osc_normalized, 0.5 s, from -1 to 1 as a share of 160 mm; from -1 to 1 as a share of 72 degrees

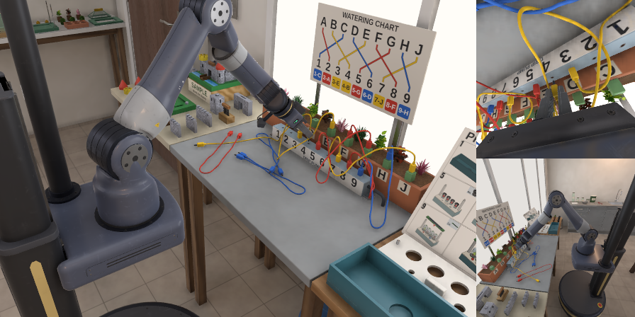R 678 53 912, 66 -19 -73, 27 96 0, 12. Base. Camera -159 -787 1532, 48 70 -53, 83 -55 1

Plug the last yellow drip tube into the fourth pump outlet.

[0.001, -0.010, -0.059, 0.000, 0.000, 0.000, 1.00, 0.000, 0.000, 0.000]
